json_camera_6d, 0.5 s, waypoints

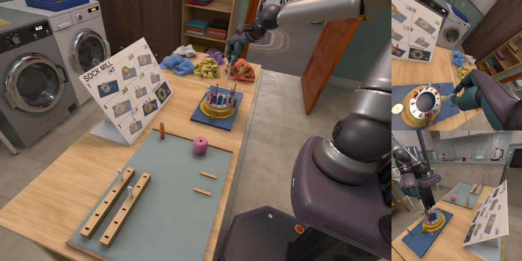R 150 -288 887, -10 71 70, -54 -63 55, 0, tips 15 39 124, 16 53 125, 6 45 63, -10 42 56, -22 42 51. Base. Camera 624, 7 -74 -67
{"arm": {"position": [0.150, -0.288, 0.887], "rotation": [-0.833, 0.324, -0.449, -0.544, -0.630, 0.554], "gripper": 0.000, "thumb": [0.015, 0.039, 0.124], "index": [0.016, 0.053, 0.125], "middle": [0.006, 0.045, 0.063], "ring": [-0.010, 0.042, 0.056], "little": [-0.022, 0.042, 0.051]}, "base": [0.000, 0.000, 0.000]}

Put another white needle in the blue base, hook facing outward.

{"arm": {"position": [0.157, -0.241, 0.958], "rotation": [-0.818, 0.346, -0.460, -0.567, -0.625, 0.536], "gripper": 0.000, "thumb": [0.016, 0.046, 0.121], "index": [0.018, 0.045, 0.122], "middle": [0.006, 0.045, 0.063], "ring": [-0.010, 0.042, 0.056], "little": [-0.021, 0.041, 0.052]}, "base": [0.000, 0.000, 0.000]}
